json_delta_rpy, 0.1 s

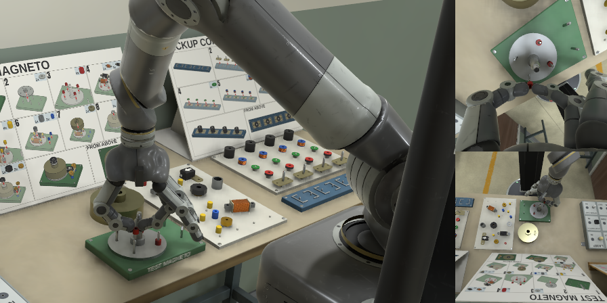R 515 77 69, -3 -5 -100, -58 -81 6, 4, tips 0 -16 158, 30 108 169, 0 11 160, -30 108 169. Camera -412 871 778, 62 -68 -40, -70 -71 11

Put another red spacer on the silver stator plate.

{"arm": {"position": {"x": 0.0, "y": 0.3, "z": -1.0}, "grip": 0.00}}
